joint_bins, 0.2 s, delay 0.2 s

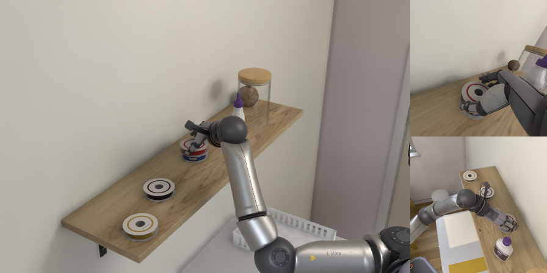R joints 89 -12 -137 85 -77 78 -143, 544 -436 35, 58 -21 -79, -11 -98 19, 69, tips 19 9 105, 18 90 104, 3 91 105, -12 84 103. Torso joints 793. Camera 467 698 663, 3 -88 -47, -100 -3 -1

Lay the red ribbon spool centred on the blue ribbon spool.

128 128 128 128 128 128 128 246 126 108 129 128 128 128 128 128 128 126 142 126 128
